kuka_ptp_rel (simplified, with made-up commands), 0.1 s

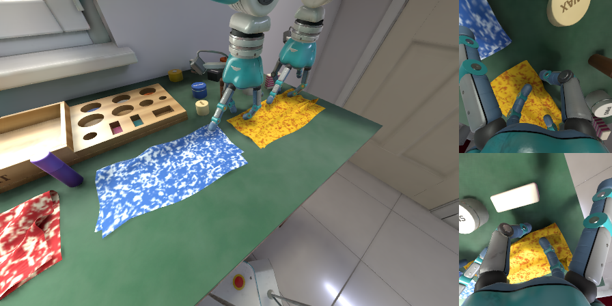R joints 75 44 -84 73 -93 67 1, 562 -231 796, 7 4 -100, -73 -68 -8, 22, tips 0 -18 123, 97 0 108, 0 18 123, -96 0 108. L joints 82 -3 -78 47 -102 79 109, 475 -82 795, 3 2 -100, 74 68 4, 22, tips 0 18 123, 96 0 108, 0 -18 123, -93 0 111. Torso joints 416. Base. Head -8 48. Camera 155 -11 1006, 66 -9 -74, -14 -99 0

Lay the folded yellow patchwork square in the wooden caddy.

R: PTP_REL {A1 -0.09, A2 -0.12, A3 -0.03, A4 -0.18, A5 -0.04, A6 -0.09, A7 -0.07}
L: PTP_REL {A1 -0.09, A2 -0.09, A3 -0.05, A4 -0.22, A5 -0.02, A6 -0.11, A7 -0.13}
L: GRIP(22.0)
